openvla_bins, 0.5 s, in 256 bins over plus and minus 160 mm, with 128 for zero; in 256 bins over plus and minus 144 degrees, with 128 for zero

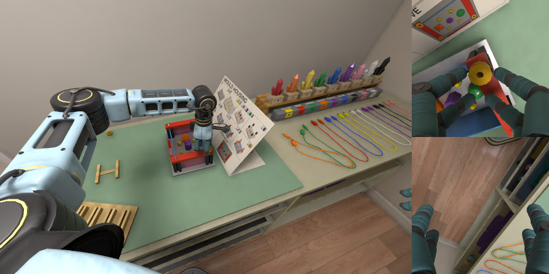R 473 159 307, 0 71 71, -76 -46 46, 112, tips 19 -66 131, 19 66 131, -19 66 131, -19 -66 131. L -8 42 646, 0 71 71, -18 70 -69, 32, tips 19 24 131, 19 -24 131, -19 -14 128, -19 14 128. Base. Head 27 45. Camera 605, 0 -71 -71

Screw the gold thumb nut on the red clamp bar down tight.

128 128 128 128 128 128 255 128 128 128 128 128 128 128 128 128 128 128 128 137 138 119 128 87 87 71 128 128 128 128 128 128 128 124 129 128 133 129 128 128 128 128 128
